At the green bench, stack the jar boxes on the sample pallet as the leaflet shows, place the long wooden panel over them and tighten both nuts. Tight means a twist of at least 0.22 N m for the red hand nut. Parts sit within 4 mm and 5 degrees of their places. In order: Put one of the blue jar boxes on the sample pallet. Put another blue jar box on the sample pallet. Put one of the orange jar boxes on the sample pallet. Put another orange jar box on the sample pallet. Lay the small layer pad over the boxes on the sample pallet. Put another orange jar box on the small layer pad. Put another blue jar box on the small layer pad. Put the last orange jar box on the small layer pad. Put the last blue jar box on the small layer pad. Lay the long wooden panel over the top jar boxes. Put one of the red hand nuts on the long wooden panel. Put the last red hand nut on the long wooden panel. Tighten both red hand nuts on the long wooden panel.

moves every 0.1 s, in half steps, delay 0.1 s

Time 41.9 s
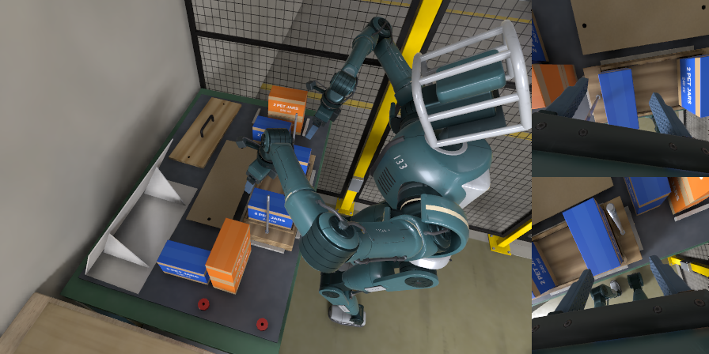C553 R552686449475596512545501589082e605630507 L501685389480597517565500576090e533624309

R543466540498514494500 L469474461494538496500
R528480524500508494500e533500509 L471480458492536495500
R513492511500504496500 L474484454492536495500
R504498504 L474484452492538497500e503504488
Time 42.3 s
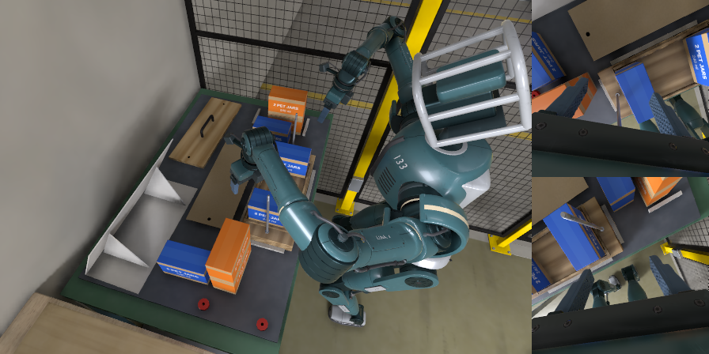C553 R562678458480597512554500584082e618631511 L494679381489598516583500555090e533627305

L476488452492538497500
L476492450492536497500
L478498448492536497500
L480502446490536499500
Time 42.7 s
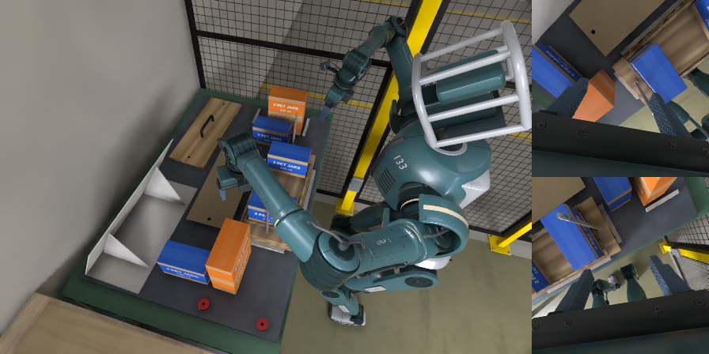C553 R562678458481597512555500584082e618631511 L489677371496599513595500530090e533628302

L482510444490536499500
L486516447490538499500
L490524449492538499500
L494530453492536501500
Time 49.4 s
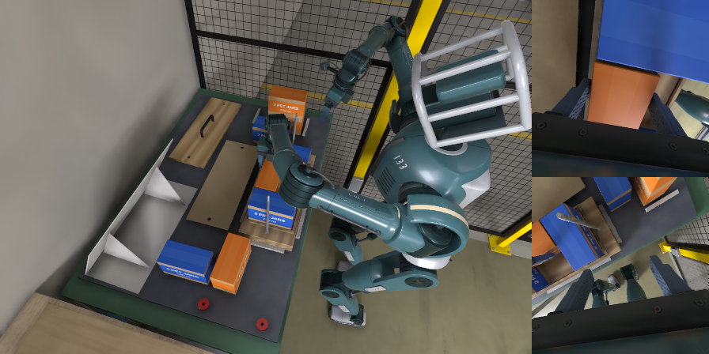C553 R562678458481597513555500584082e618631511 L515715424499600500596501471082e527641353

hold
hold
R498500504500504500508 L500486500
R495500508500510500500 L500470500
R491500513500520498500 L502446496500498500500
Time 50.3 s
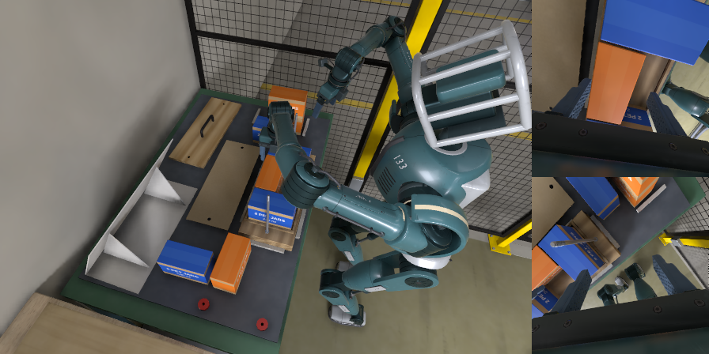C553 R559678463486598516573499569090e617631511 L517697419499600500597501475082e528633347

R482502525498536500500 L534434422500490500500
R484502525498536500500 L537440417498488500500
R484502527498536498500 L537444413498488498500
R484500527498536498500e496494496 L537446413498488498500
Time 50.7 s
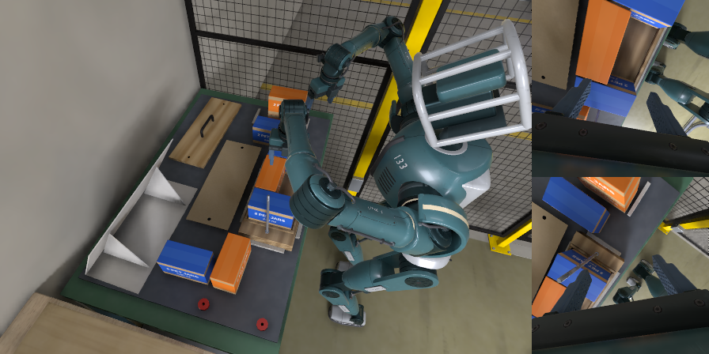C553 R556679469492598517589500546090e616631511 L525683402499600500599501484082e530622330

R482500525498536500500 L537446413498488500500
R484500525498538500500 L537448413498488500500
R484504525498538500500 L537448411500490498500
R482504525496536500500 L539448411500490498500e543490413
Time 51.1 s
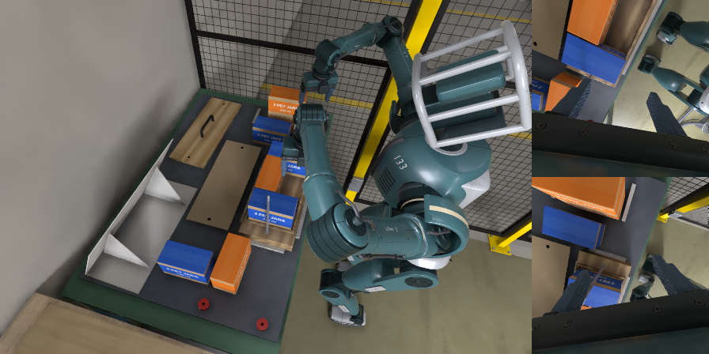C553 R551679476498599517599499516090e614631510 L533670380499600500600501493082e538618305

R482502525496536500500 L539450411498488498500e547494417
R484500525498536500500 L539450411498488498500e548504422
R484502525498536500500 L537450413498488498500
R482502523498536502500 L535452417498488500500
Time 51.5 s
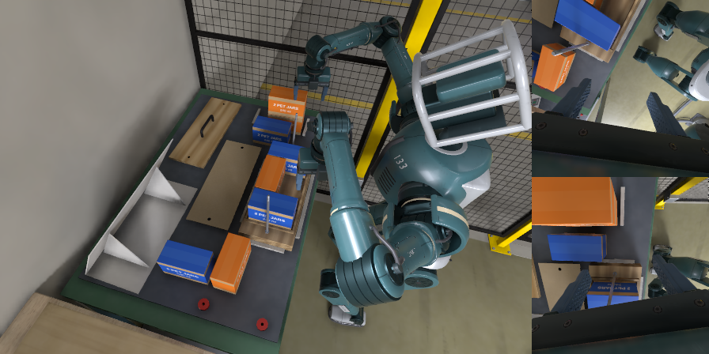C553 R548679480502599515600499492090e613631510 L541661364500600500600500500082e546617292

R482502525498536502500 L532458424498490500500
R482502525498536502500 L524470446498494498500
R482502525498536502500 L515482467498496498500
R482504525498536502500 L505492484
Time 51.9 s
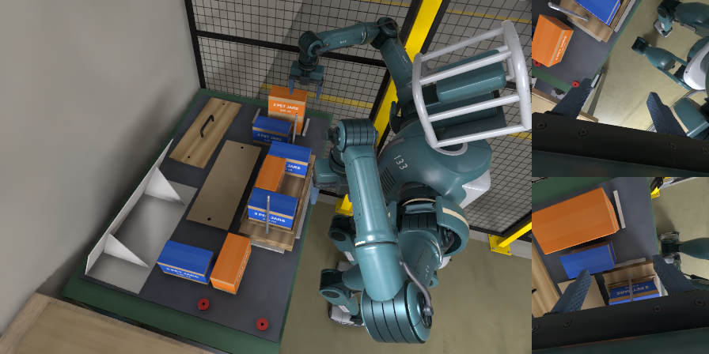C553 R545680485505599512594500465090e611632509 L547653349500600500600500507082e554621279

R482504525498536502500e492494495
R482502525498536502500
R482500525498536502500 L500500500
R482504525498536502500
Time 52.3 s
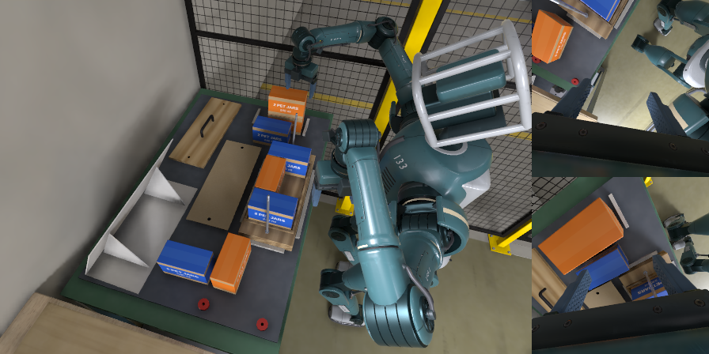C553 R540681492507599508578500438090e609631508 L547652348500600500600500507082e555622278

R480504522498536502500
R480504522498536502500
R482504525498536504500
R482504525500536504500
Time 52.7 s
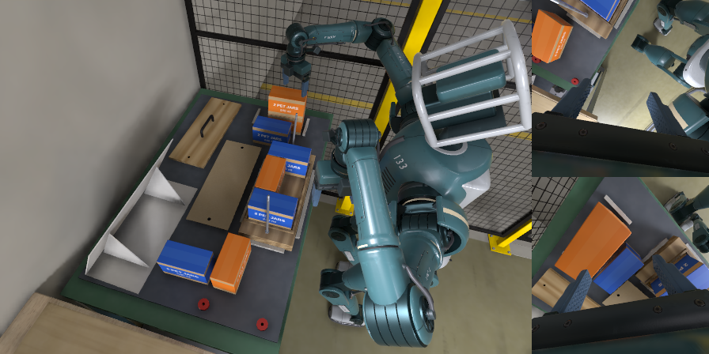C553 R536681496507600505561500421090e607632508 L547652348500600499600500507082e555622278

R482504525500538504500
R480504524500536502500
R480506524498536502500
R482506525498536504500
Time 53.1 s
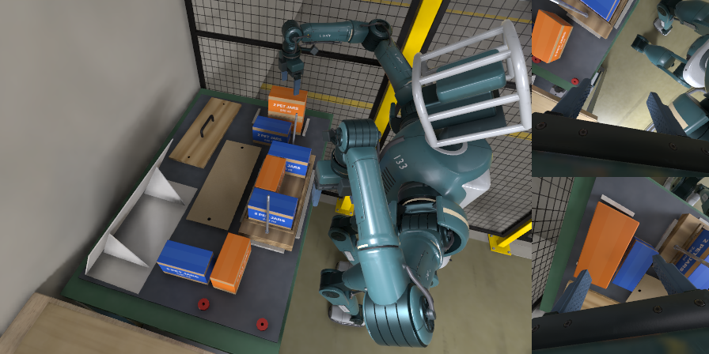C553 R532682502506600503537500407090e604632507 L547652348500600499600500507082e555622278

R482506525500536504500e493494493
R482508525500536504500e489496493
R480508522500536504500
R482512523500536502500
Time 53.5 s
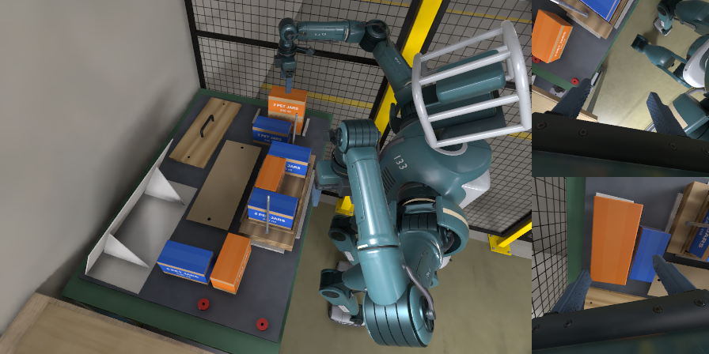C553 R529684507504600500510500400090e602632506 L547652348500600500600500507082e555622278

R484514523502536502500
R487520517502534504500
R489520513502530504500
R493516507500522502500
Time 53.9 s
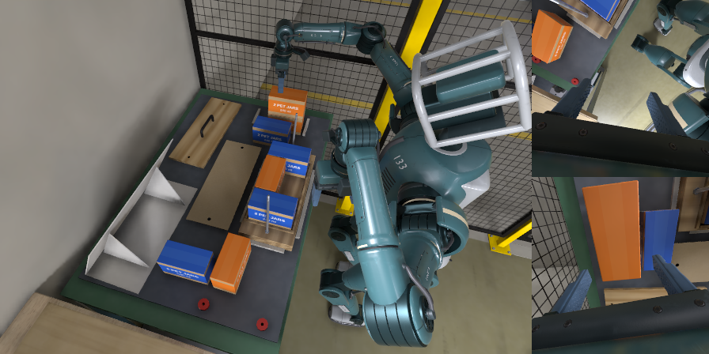C553 R525688511502600500483501401090e600634506 L547652348500600499600500507082e555622278

R498510502500514500500
R500504500
hold
hold
R498512500500500502500
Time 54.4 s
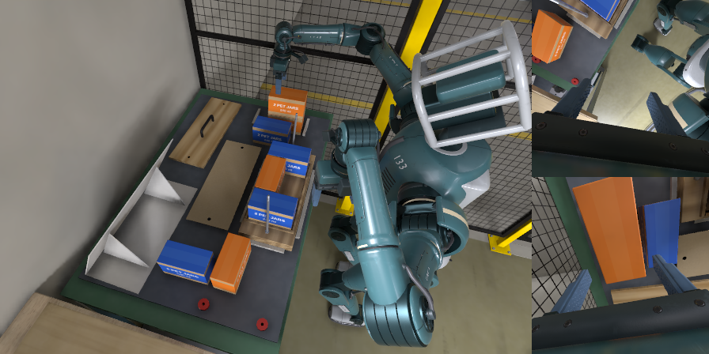C553 R525689512502600500474501403090e599635506 L547652348500600499600500507082e555622278

R498528500
R500544500
R500550500
R500544500
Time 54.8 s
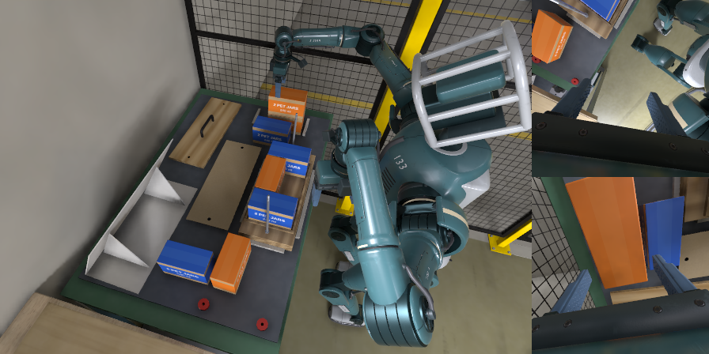C553 R525695512501600501474501403090e599637507 L547652348500600499600500507082e555622278

R500532500
R500518500
hold
hold
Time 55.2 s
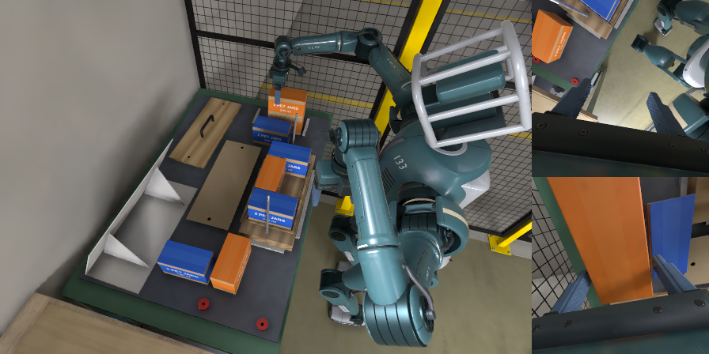C553 R525702512501600500474501403090e599640508 L547652348500600499600500507082e555622278

R500500500500500502482
hold
hold
hold
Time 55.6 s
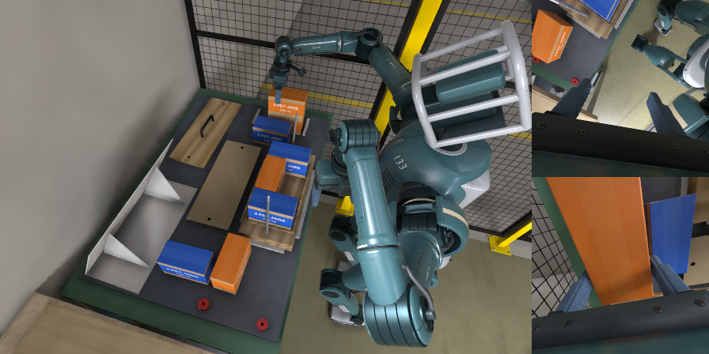C553 R525702512500600500474500403077e600640508 L547652348500600499600500507082e555622278

hold
hold
R500486500
R500472498
R507456491502494500500
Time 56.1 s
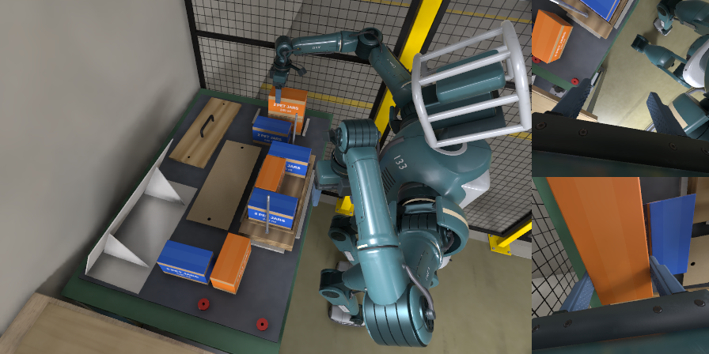C553 R525701512500600500474500403074e600640508 L547652348500600499600500507082e555622278

R518448479502486498500
R539454461502476498500e536474507
R557464440502470498500
R566472429502466500500
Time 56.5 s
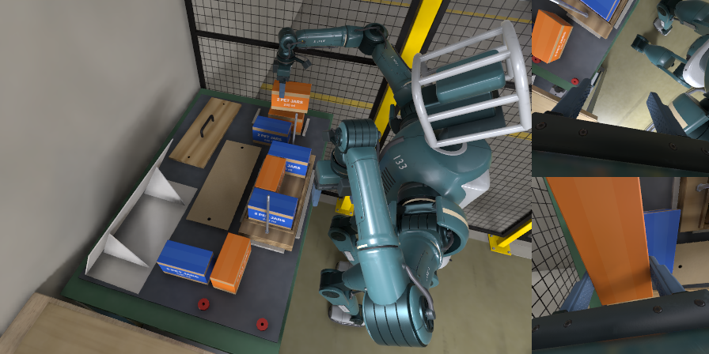C553 R529692507500600502484502401074e604635508 L547652348500600499600500507082e555622278

R568478423502464500500
R569486419502464498500
R569490419502464498500
R567490417502462498500e530492504
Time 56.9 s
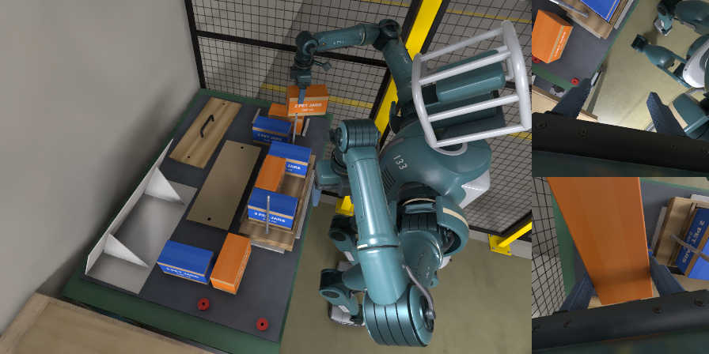C553 R543687491499600504510504401074e615634511 L547652348500600499600500507082e555622278

R563492415502462500500
R552496408502464500500
R538500405502466498500
R520500401502466498500
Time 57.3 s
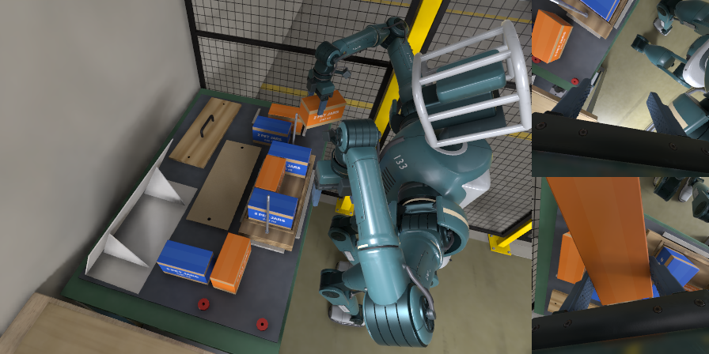C553 R557685470497600506540507409074e618631511 L547652348500600499600500507082e555622278

R502500398500464500500e443460465
R484498394500464500500e427456454
R472498395502464502500e418460443
R462500399502462502500e415468437
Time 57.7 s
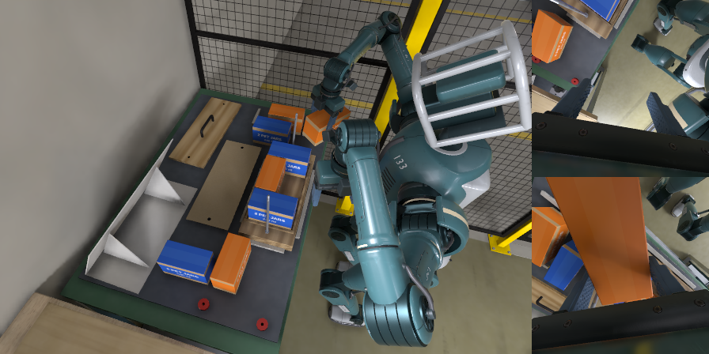C553 R557685450495600506560508421074e607624505 L547652348500600499600500507082e555622278

R458500400500462502500e417476433
R454500400500464502500e419484429
R452500402500464502500e426490426
R448502402500464502500
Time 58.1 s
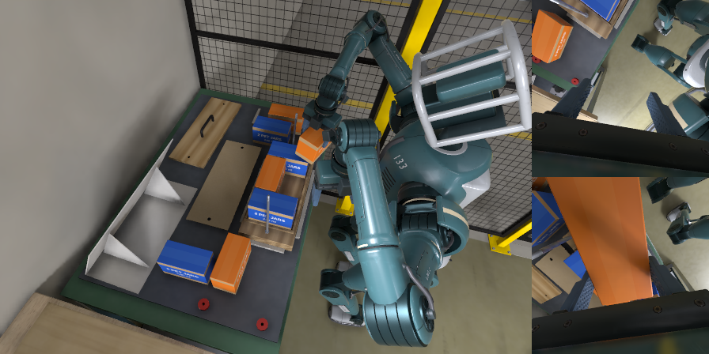C553 R548684429492600506580510440074e589618490 L547652348500600499600500507082e555622278

R447504405500464504500
R451508412500466504500
R456512422500472502500
R468514445500482502500
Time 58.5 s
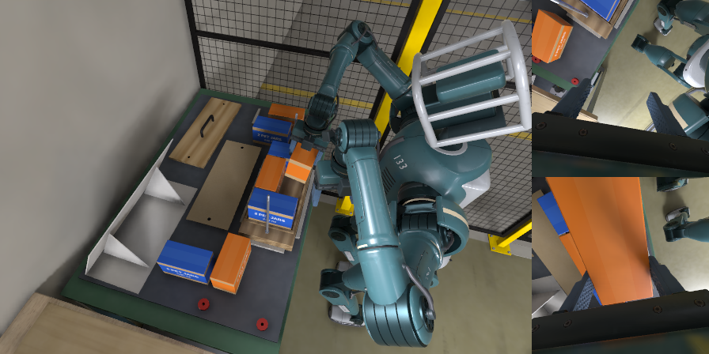C553 R536686407489599504593512466074e572620470 L547652348500600499600500507082e555622278

R480516470
R493512489
R498504498
hold
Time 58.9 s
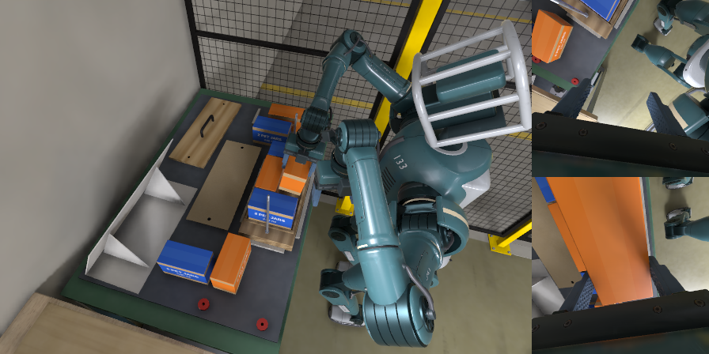C553 R532689401488599504595512471074e570622467 L547652348500600499600500507082e555622278

hold
R500512500500500502500
R502528500
R502548502
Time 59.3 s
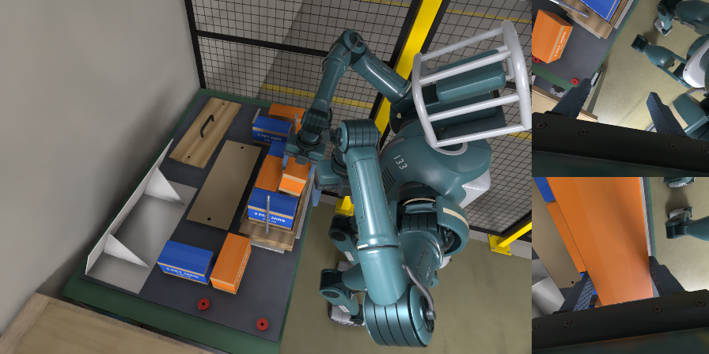C553 R532692401487599503595513471074e569623467 L547652348500600499600500507082e555622278

R500562502e486520495
R498570500e485522491
R498566500
R496552502
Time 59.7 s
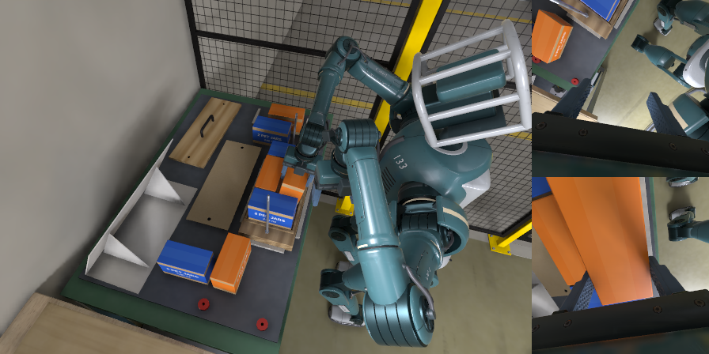C553 R532704401487599503595513471074e567626466 L547652348500600500600500507082e555622278

R496538502
R496528502
R498522500
R500516500
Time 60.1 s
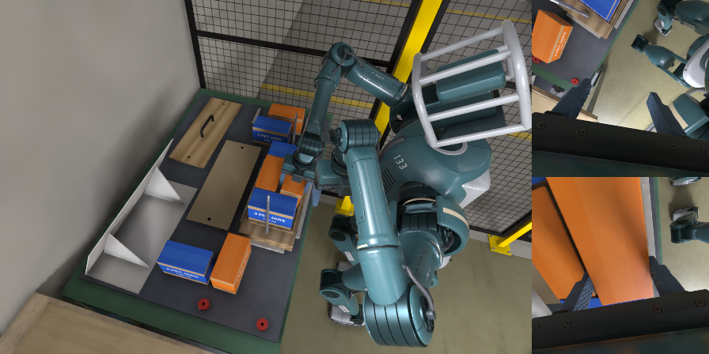C553 R531712402487599503595513471074e564631466 L547652348500600500600500507082e555622278

R500512500502500500504
R500506500
R500502500500500500500
hold
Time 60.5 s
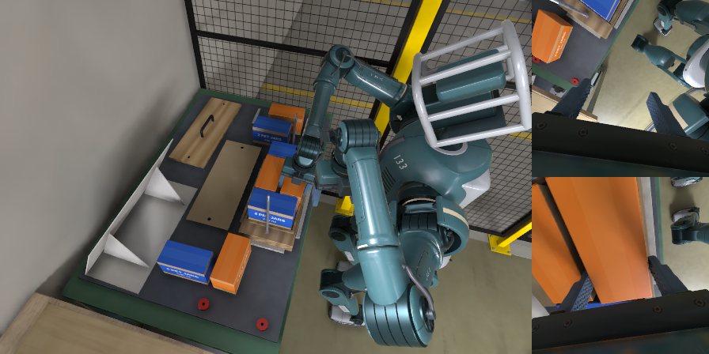C553 R531714402487599504595513471078e564632465 L547652348500600500600500507082e555622278

hold
hold
R502486500 L490506501500500500460
R504470500 L478514504500500500460
R504452500 L457528509500500500460
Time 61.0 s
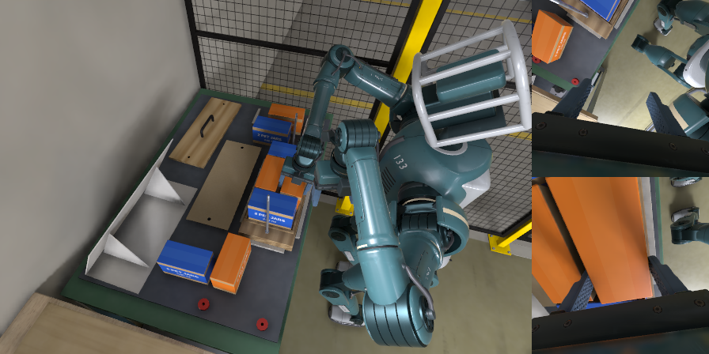C553 R532713402487599504595513471078e564632465 L546653348500600499600500507076e555622278

R500444506500500500460 L439540513500502500463e481510511
R483450531500500500460 L426548516500506500500e477510514
R465460557502500498460 L418552516500508500500
R452476576504500494500 L414554517500510500500
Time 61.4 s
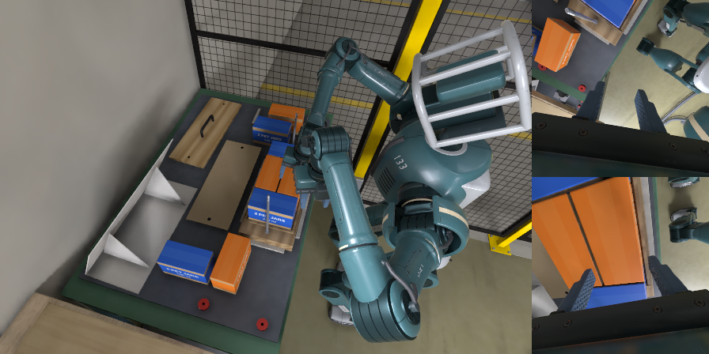C553 R531703404487599504595514471078e567627469 L534660351500600500600500505040e550624281

R441488586504500494500 L413554515502510502500
R437496587506500494500 L415554515502510502500
R437498589506500494460 L415554515500510502500e468514530
R435500587507500493500 L414554517500510502500e467512535
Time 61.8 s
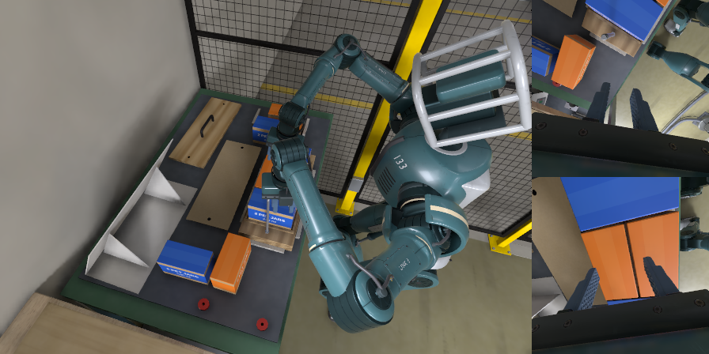C553 R519699422491599507595510472061e570630476 L516672355501600500600499498030e543629286

R433502587507500493500 L414554519500510502500e467514537
R433506587506500494500 L414554519502510502500e464518543
R437514587506502494500 L414552523502510502500
R445524586506502494500 L416552525500508502500
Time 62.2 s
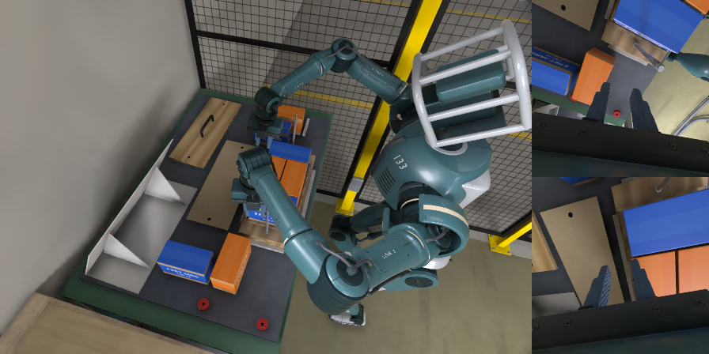C553 R505700442497599511596506472030e568635477 L497684359500600500600499491030e536632294

R455536583506500494500 L417554530500508500500
R470552580506500494500 L421558532502510500500
R484566575506500494500 L427564534502510502500
R498578570506500496500 L437572531500510502500
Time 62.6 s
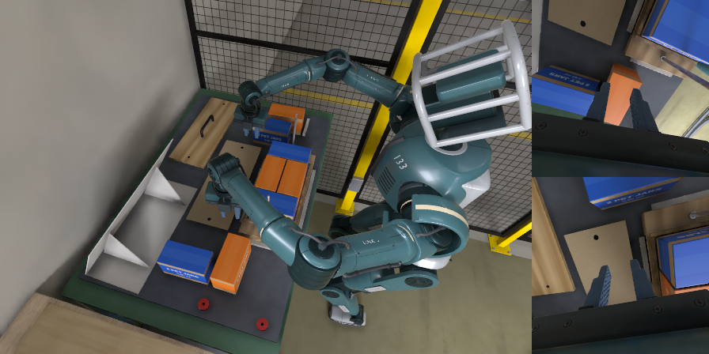C553 R495707460502599515596502471030e565643475 L480696365501600500599499484030e528638308

R509584567506502496500 L450582528500510502500
R515582559504500496500 L462590523500510502500
R518574550502500498500 L472594518502510502500
R515556533e505518514 L483590511502508502500
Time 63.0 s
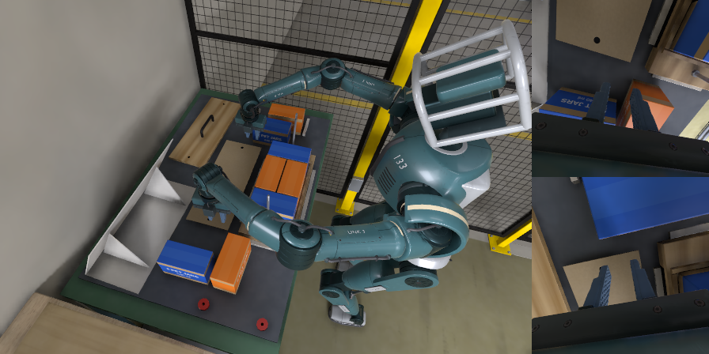C553 R497725475506598519596500471030e565652479 L469714371501600499597499477030e522649320

R509534519e503512508 L492580505500506502500
R504514506e502506504 L496558502500504500500
L500536502500504500500e499516508
L500516502e502502502
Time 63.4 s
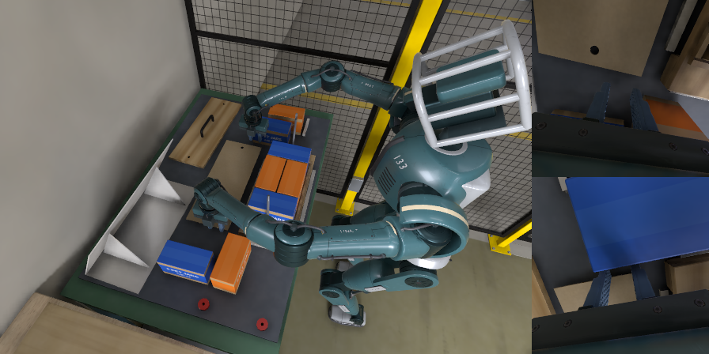C553 R499734479506598519596500471030e566656481 L466731372501600499596499472030e521658325

Le500500502
hold
hold
hold
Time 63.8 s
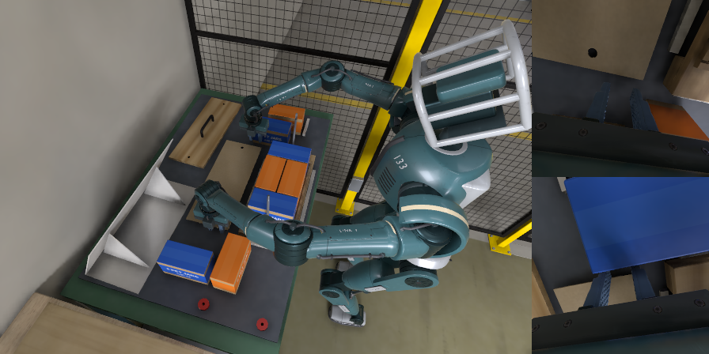C553 R499734479506598519596500471030e566656481 L466733372500600499596500471030e521659325

hold
R500508500 L500508500
R500516500 L500516500
R500526500 L500526500
R498530498 L500530500
